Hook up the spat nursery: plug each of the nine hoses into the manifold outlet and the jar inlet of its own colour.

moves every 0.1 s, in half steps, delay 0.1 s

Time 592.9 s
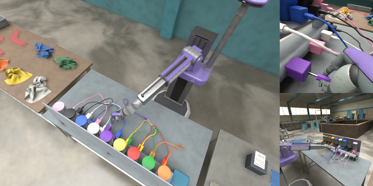C556 R460814385476587457413500549000t515539622i516563622m507532569r492528563l482531556e517766412

hold
hold
R498498498500502500500t502520491i503480494
R497498494500504500500i503479494
R497498490500508500500
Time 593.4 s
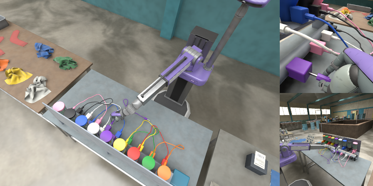C556 R460814384476587457413500549000t515539622i516563622m507532569r492528563l482531556e516766411

R497496488500512500500
R497498486500516500500t504524488i504474491
R497498486500516500500t506528485i506470489
R497498486500514500500t506531482i504466485
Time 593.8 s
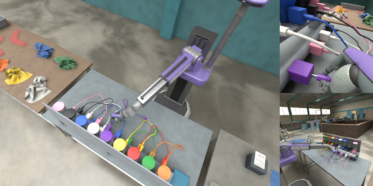C556 R459814382472587459418500557000t514540621i521563623m507532569r492528563l482531556e516765407

R499498488500508500500t507534479i502462482
R499500494500502500500t510537476i508459479
R498500498500494500500t510538474i508457477
R500500504500486500500t511538474
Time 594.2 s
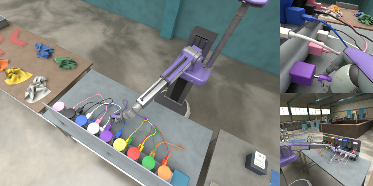C556 R459814381471587461421500561000t511541621i516563622m507532569r492528563l482531556e515766403

R501500508500482500500i509457478
R501500508500486500500
hold
R502498504
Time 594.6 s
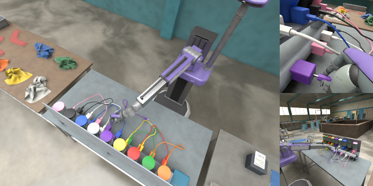C556 R459814382474587458415500553000t513541621i516564622m507532569r492528563l482531556e515766407

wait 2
Rt508532481i507463484
R502498504498500500500t506525487i505471490
R502498504500500500500t504518492i503480494l501500500
R501500506t504514495i503484496
R503500512t503511496i502488497
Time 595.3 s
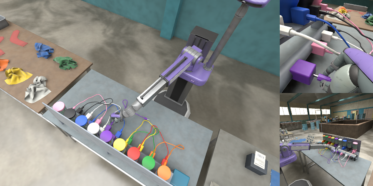C556 R459814382474587458415500553000t513540621i516564622m507532569r492528563l482531556e515766407

R505500516498498500500t503509497i501490498l501500501
R506502523496496502500t502508497i500492498m500500502r500501500l501500502
R508502527494496503500t500507498i500493499m500500503r500501501l501500504
R508502527494496503500t498507498i500494499m500501505r500501503l501501505
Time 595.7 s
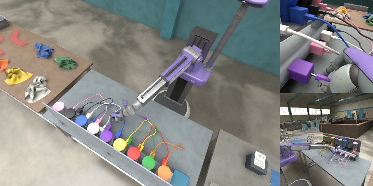C556 R459814384474586457414500552000t517538622i516564623m507532570r492528563l483530556e516766410

R504502520494496503500t498507498i500495499m500501505r499501504l501501505
R503500512494498503500t498507497i500497499m500501505r499500504l501501505
Rt500506498i500498499m500501505r500500503l500500505
R500498504m500501505r500500502l500500504
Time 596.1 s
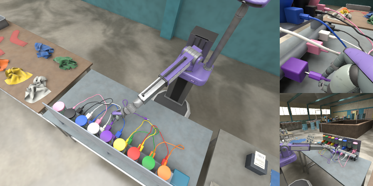C556 R461815387473584453413500549000t516540622i516560622m507533575r492530569l483531561e518768415

Rt500505499i500499500r500500501l500500503
Rm500500503r500500501l501501503
Rt500505499m500500503
Rr500500501
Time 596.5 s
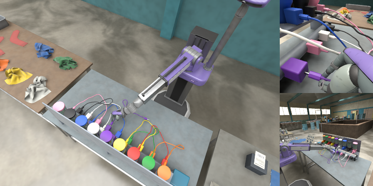C556 R461815387473584452413500550000t516540623i516560622m507534579r492530572l482531564e518768416

R498498500t500512496i501492498m500501503l500500502
R497498494t502522490i503482494m500500501r500500498l500500499
R497498490502500498500t503531483i505473488m500499497r500499496l501500497
R497498488t504531483i505472488m500499496l501500496
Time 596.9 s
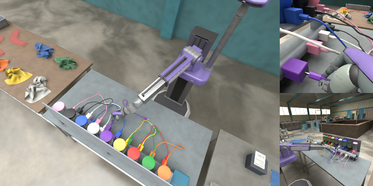C556 R460815387473584453413500550000t515541622i516558621m507534579r492530573l482531565e518768415

R497498484500498500500m500499496r500499496l501500496
R498498480m500499496r500499496l501500496
R498500478t505531483m501499496r500499496l501500496
R498500476m501499496r500500496
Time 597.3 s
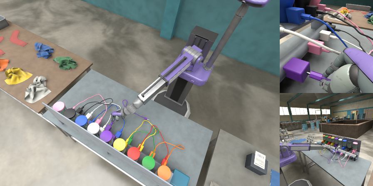C556 R460815386473584453413500550000t514542622i516558622m506534576r492528568l483531560e518768414

R496502476
R496500478m500499496r500500497l500500499
R494500477
R492500477
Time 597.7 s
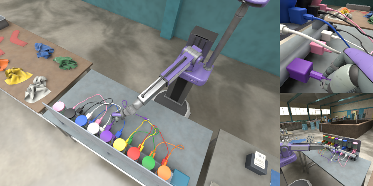C556 R460815384473584453413500550000t514543622i516559622m507534573r492528565l483531557e517768412

R490500477
R490498477
R492496475
R492496473
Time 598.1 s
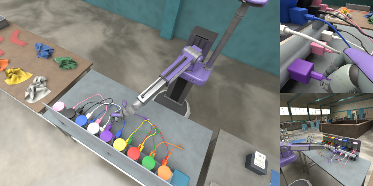C556 R459815383473585454414500550000t513543622i516559622m507534572r492528565l483531557e516768411

hold
hold
R497500490500498500500t506526486i505474489m500499500r499501500l500500502
R495498484498496502500t504511494i502487496m500501503r499500503l500501504
R497498488t503492499i500502500m500501508r499502509l500500507
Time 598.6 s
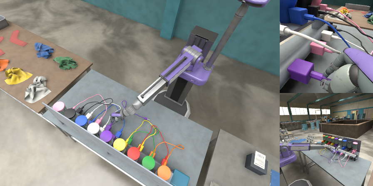C556 R459815383473585454414501551000t513543622i516559622m507533572r492528565l483531557e516768411

R500494496t503486500i499508501m500502513l500500508
R503486508t503484501i499508501r500501505
R508476521t500490501i499506501r500501503
R519456532500494500500t500497500m500501503r500501503l500501502
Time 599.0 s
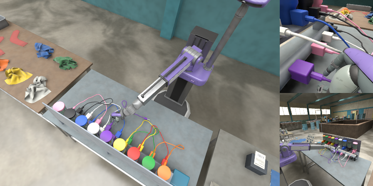C556 R460813384473584453413500549007t516529622i515567623m507535584r492530574l483531565e517767412

R527438534498488500500i500501500r500501503l500501502
R541420534498474500500t500501500i500498500r500501503l500501502
R552410530498460498500l500501504
R564412529500448498500
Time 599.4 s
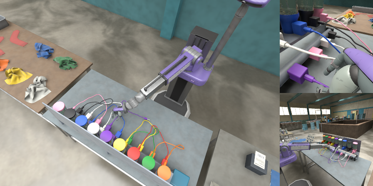C556 R466801390480584449408501538009t515528622i515568623m507536586r492531578l482532567e521757421

R570424526498438496500
R576452526498432496500
R580478525498428496500l500500501
R584500525498424496500
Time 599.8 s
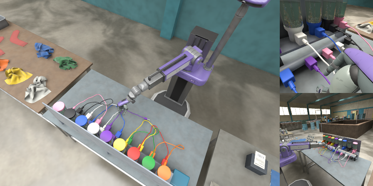C556 R481788395504584446400503498008t515528622i515567623m507536586r492532579l482533570e527744438

R584512525498422496500
R584524525498422496500
R586532523498422496500
R584548523500426494500
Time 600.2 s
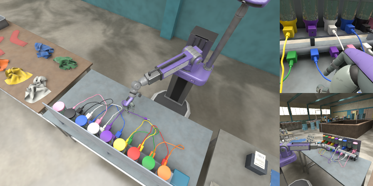C556 R499791400531584455414504449008t515528622i515567623m507536586r492532579l482533570e528745451

R581564521500428494500
R575576518502434494500
R565576515502444496500
R549562512502458496500
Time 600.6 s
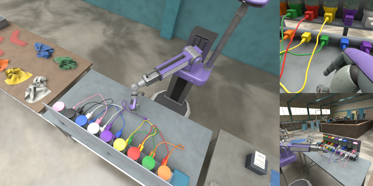C556 R515804404549583474446506416008t515528622i515567623m507536586r492532579l482533570e524755454

R533544509500472498500
R516522505500484498500
R506508502
hold
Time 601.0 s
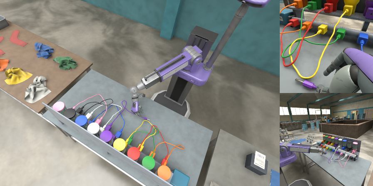C556 R521811405554583483462506408008t515528622i515567623m507536586r492532579l482533570e523763452

hold
hold
hold
R502500500
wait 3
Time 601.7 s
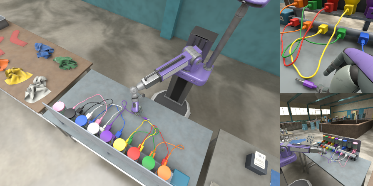C556 R521811405554582484462507408008t515528622i515567623m507536586r492532579l482533570e523763452

R506508499502500502500t500501500i501497500r500500499
R512516497t500506499i501492499m500500499r500499497l500500499
R521530494502498504500t500501500i500498500m499500500r500500499l500500501
R523538492502496504500i500502500m500500501l500500501
R525544492502496504500m500500501
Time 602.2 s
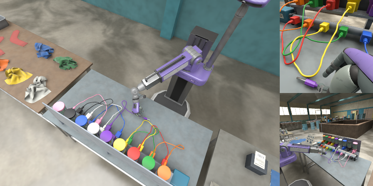C556 R523815405553583485462507408003t515531621i516562622m506536586r492531578l482532570e525765451

R523542492502498504500
R519532494
R516520495
R516510495
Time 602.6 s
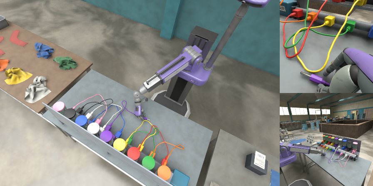C556 R528823403551585487464508407006t515529622i516565623m506536587r492532578l482532570e529772449

R516504495
R512502497i499501500
R510502497
hold
